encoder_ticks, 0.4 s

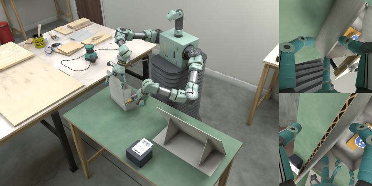R joints 109 10 -101 81 -125 91 46, 633 1 209, 50 0 -87, -87 0 -50, 111, tips 0 -64 147, 55 32 147, -55 32 147. L joints 66 42 -58 98 -116 99 -10, 512 132 77, 1 -53 -85, 86 -43 27, 61, tips 0 40 146, 31 -18 146, -37 -17 145. Torso joints 283. Base. Camera 1279 1291 1236, -44 -65 -62, -81 58 -4
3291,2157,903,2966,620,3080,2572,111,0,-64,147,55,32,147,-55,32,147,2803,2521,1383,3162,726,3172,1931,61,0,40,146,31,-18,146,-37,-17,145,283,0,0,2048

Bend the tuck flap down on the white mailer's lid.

3290,2154,903,2958,622,3079,2567,111,0,-63,147,55,32,147,-55,32,147,2797,2515,1368,3155,706,3171,1943,35,0,31,145,24,-14,144,-24,-14,144,283,0,0,2048
